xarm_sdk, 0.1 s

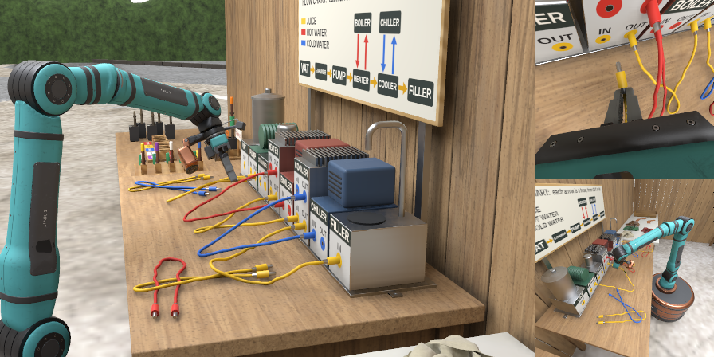R 637 272 103, 26 -44 -86, -18 -90 41, 8. Base. Camera 180 -1420 536, 31 92 -24, 95 -32 -1
arm.set_servo_cartesian([637.3, 272.0, 103.1, 154.7, -18.3, -2.8])
arm.set_gripper_position(63)
base.move(0.0, 0.0, 0.0)

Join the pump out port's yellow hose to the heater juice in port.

arm.set_servo_cartesian([671.4, 263.2, 65.4, 153.0, -18.1, 3.8])
arm.set_gripper_position(0)
base.move(0.1, -0.1, 0.0)
